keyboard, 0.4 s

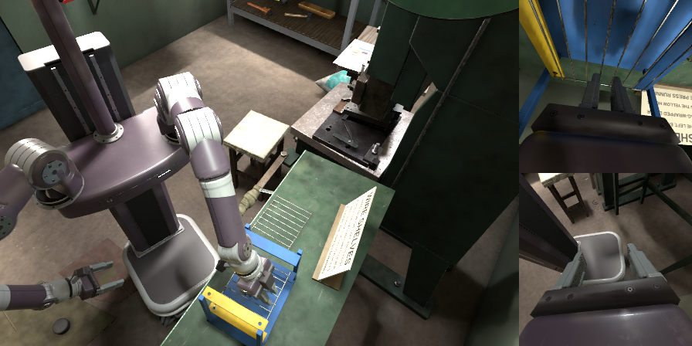R -506 1126 427, 63 58 53, 64 0 -76, 75. L 33 891 282, 37 91 -19, 47 -1 88, 24. Base. Camera 1786, 1 79 62, 100 -1 0

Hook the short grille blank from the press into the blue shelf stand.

L> f7 s1 x24
